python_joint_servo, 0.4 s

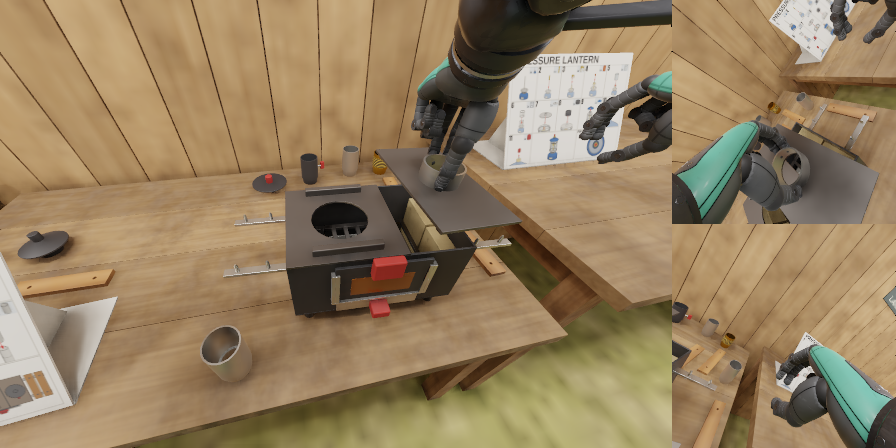R joints 124 100 -83 120 74 -49 25, 563 -414 317, 46 1 -89, 89 1 46, 26, tips 14 26 124, 24 67 126, 7 67 125, -10 40 66, -21 39 60. L joints 146 -1 -99 83 92 -74 66, 527 -163 303, 2 7 -100, -95 31 0, 47, tips 15 -11 124, 24 -74 125, 6 -72 126, -11 -43 56, -22 -42 51. Torso joints 98. Base. Head -3 23. Camera 241 -5 465, 73 -5 -68, -5 -100 2
right.servo_j([2.162, 1.749, -1.449, 2.090, 1.300, -0.855, 0.442])
right.gripper.move(0.026)
right.move_thumb(0.014, 0.026, 0.124)
right.move_index(0.024, 0.067, 0.126)
right.move_middle(0.007, 0.067, 0.125)
right.move_ring(-0.010, 0.040, 0.066)
right.move_little(-0.021, 0.039, 0.060)
left.servo_j([2.545, -0.013, -1.728, 1.441, 1.603, -1.286, 1.152])
left.gripper.move(0.047)
left.move_thumb(0.015, -0.011, 0.124)
left.move_index(0.024, -0.074, 0.125)
left.move_middle(0.006, -0.072, 0.126)
left.move_ring(-0.011, -0.043, 0.056)
left.move_little(-0.022, -0.042, 0.051)
torso.move(0.098)
base.move(0.000, 0.000, 0.000)
head.move(-0.051, 0.401)

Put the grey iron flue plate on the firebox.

right.servo_j([2.163, 1.753, -1.449, 2.093, 1.302, -0.855, 0.440])
right.move_thumb(0.015, 0.026, 0.124)
right.move_little(-0.021, 0.039, 0.059)
left.servo_j([2.548, -0.014, -1.724, 1.440, 1.606, -1.290, 1.151])
left.gripper.move(0.032)
left.move_thumb(0.019, -0.052, 0.113)
left.move_index(0.022, -0.052, 0.119)
left.move_middle(0.006, -0.052, 0.118)
base.move(0.056, 0.027, -0.078)
